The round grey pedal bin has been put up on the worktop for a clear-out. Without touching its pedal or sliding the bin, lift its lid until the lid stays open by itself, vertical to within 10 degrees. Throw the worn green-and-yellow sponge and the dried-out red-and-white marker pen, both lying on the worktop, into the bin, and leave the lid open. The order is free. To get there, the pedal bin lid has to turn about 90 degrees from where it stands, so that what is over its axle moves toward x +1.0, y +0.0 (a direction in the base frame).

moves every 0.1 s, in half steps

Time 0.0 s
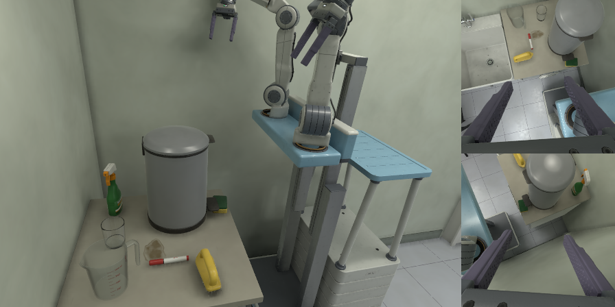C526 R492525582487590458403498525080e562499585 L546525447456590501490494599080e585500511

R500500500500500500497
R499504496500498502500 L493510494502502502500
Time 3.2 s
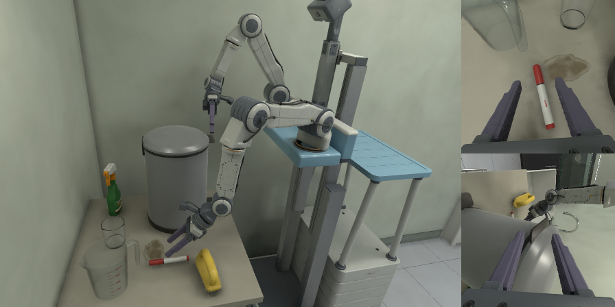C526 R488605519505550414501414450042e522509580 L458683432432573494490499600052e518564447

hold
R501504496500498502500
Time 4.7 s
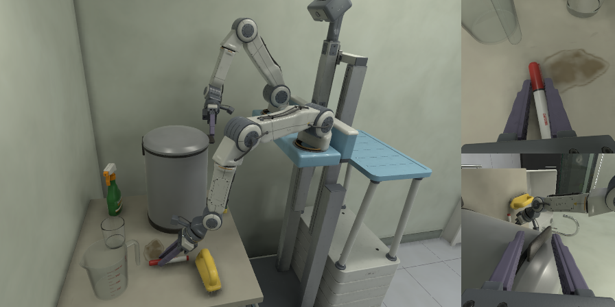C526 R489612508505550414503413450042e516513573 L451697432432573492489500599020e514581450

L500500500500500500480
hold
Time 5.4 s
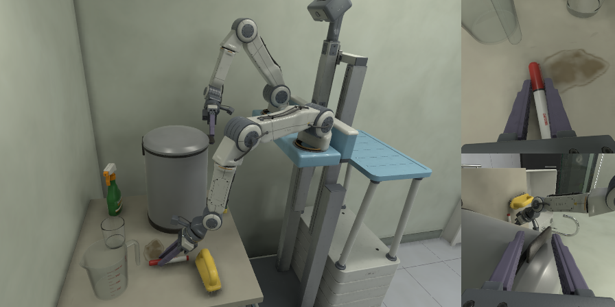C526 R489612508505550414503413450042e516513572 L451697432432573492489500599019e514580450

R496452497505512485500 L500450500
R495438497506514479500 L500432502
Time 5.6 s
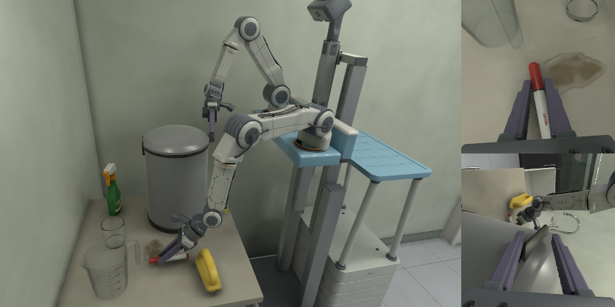C526 R489608508504551414497414449042e520511573 L451693432432573492489500599019e514577450

R487422495508518473500 L501412506500502500500
R481412494507524467500 L502398511
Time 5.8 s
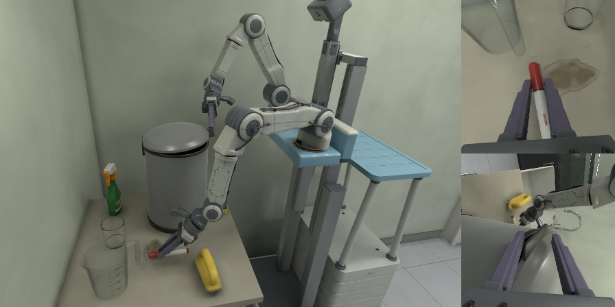C526 R488604508504552415491415448042e525508574 L451688432432573492489500599019e515570450

R471404492508526461500 L503388513500504500500
R465400491506528458500 L503384517500504502500
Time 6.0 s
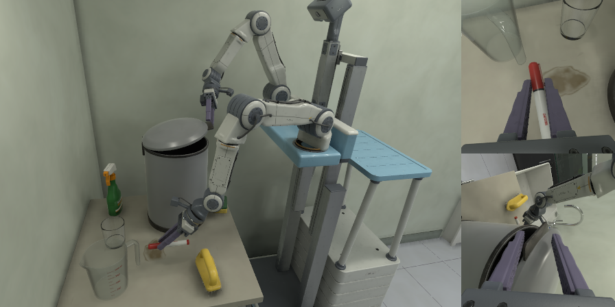C526 R486596507504554416479418447042e531505576 L451679433432573493489500599019e516561451

R455396489506530458500 L502384521
R446396487506532458500 L501384523500502502500
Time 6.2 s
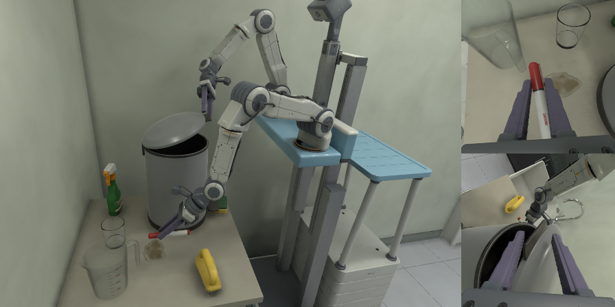C526 R482585506504556417461424448042e534504577 L452666435431572494491500600019e518552453

R434394484504532458500 L501384523498502502500
R426396483504534458500 L500384522497502504500
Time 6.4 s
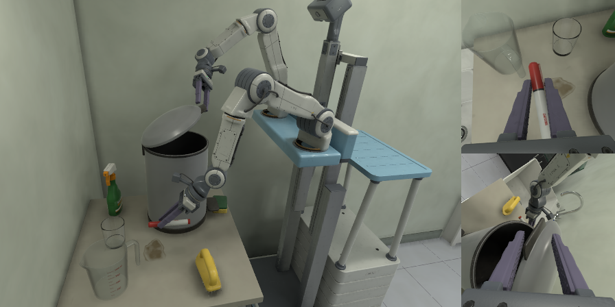C526 R477576505503557418447431450042e536503577 L452656437431572493491501600019e521543457

R416400483502534460500 L497386524497502504500
R408404481502536462500 L497386526497502504500
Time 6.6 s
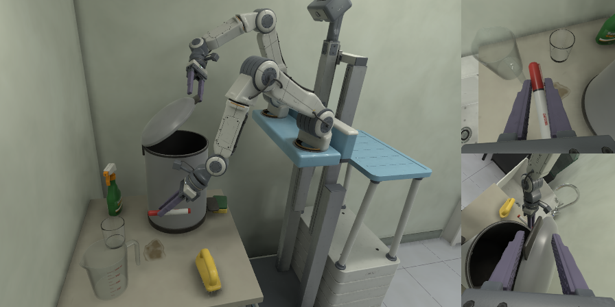C526 R470567504502558418434439455042e534504577 L452646439430571493492501600019e524535460

R400412482499538465500 L496386528497502505500
R392420480498540469500 L498386532497500505500
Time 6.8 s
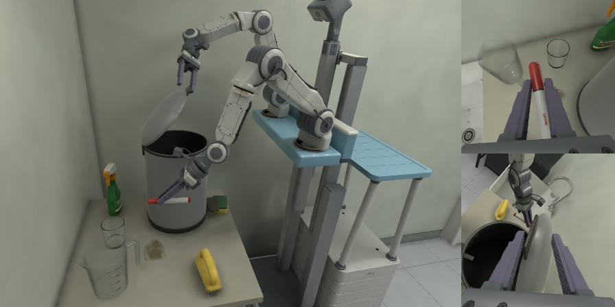C526 R462560502500558419424447463042e530505576 L451636441429570493492502600019e528528464

R386430479497542473500 L497388536495500505500
R380438478497542475500 L496388540495502505500
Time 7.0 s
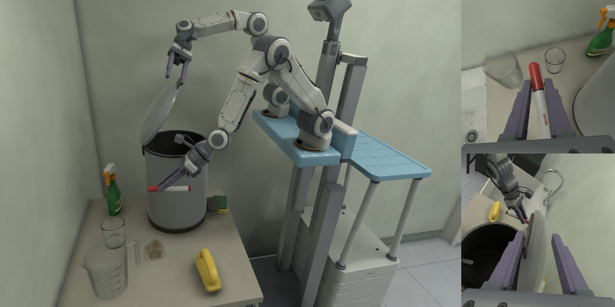C526 R452553500495558419416454472042e525508574 L451626444428568492492504600019e533522468

R378450477496544479500 L497392546495502505500
R378460477496546481500 L497396553495502505500
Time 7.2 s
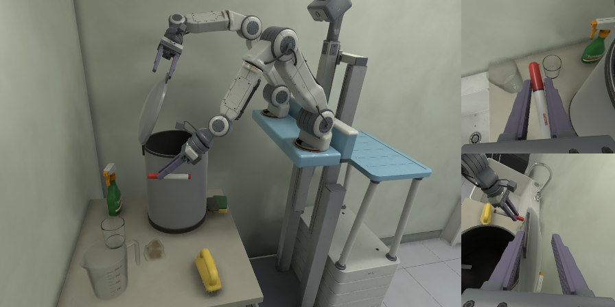C526 R444550499491558419411459481042e519512572 L451619447427568491492505600019e538516473

R386472481497548485500 L496408560497504504500
R395480483496544489500 L496422560497504504500
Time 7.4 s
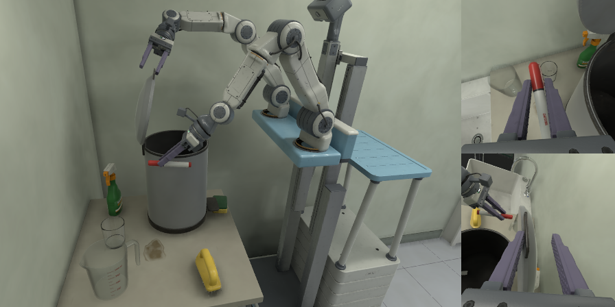C526 R434547497483559421407464493042e513516570 L451610451426566491493506600019e543511478

R413488484497538493500 L497444553
R433494488498530498500 L497462542500504502500
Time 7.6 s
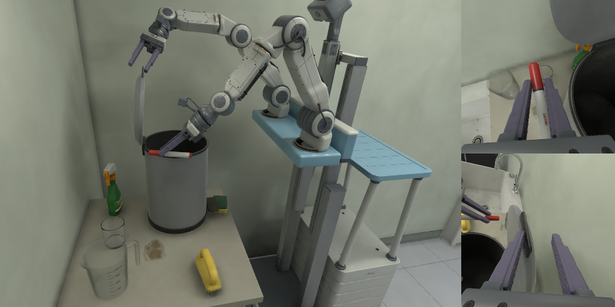C526 R424545495473559424406468508042e509520568 L450603458425565491494507600019e546509482

R459498492 L497480526
R482498496500510500500
